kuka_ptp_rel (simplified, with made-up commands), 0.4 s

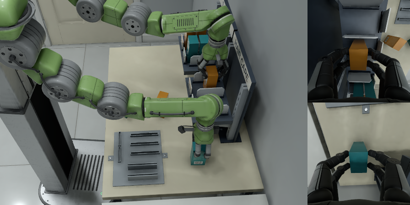R joints 0 30 18 48 140 118 45, 625 -201 102, 0 0 -100, -9 100 0, 43, tips 18 -29 147, 18 30 147, -18 30 146, -18 -30 147. L joints -13 44 24 41 128 137 148, 660 61 247, 2 -1 -100, -99 -12 -1, 39, tips 18 27 147, 18 -29 147, -18 -28 147, -18 27 147. Torso joints 823. Base. Camera 501 -847 1158, -5 63 -78, 100 7 -1

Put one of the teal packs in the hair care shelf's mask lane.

R: PTP_REL {A1 0.01, A2 0.07, A3 -0.04, A4 -0.08, A5 0.04, A6 -0.07, A7 0.03}
R: GRIP(22.3)
R: SET_thumb({thumb_x 1.0, thumb_y 0.6, thumb_z 0.1})
R: SET_index({index_x 0.0, index_y -1.1, index_z 0.1})
R: SET_middle({middle_x 0.0, middle_y -1.2, middle_z 0.1})
R: SET_ring({ring_x 0.0, ring_y 2.2, ring_z 0.1})
L: PTP_REL {A1 -0.27, A2 -0.46, A3 5.25, A4 -2.28, A5 -4.40, A6 5.36, A7 -7.80}
L: GRIP(70.7)
L: SET_thumb({thumb_x 0.0, thumb_y 17.1, thumb_z 0.0})
L: SET_index({index_x 0.0, index_y -15.9, index_z 0.0})
L: SET_middle({middle_x 0.0, middle_y -16.9, middle_z 0.1})
L: SET_ring({ring_x 0.0, ring_y 17.1, ring_z 0.1})
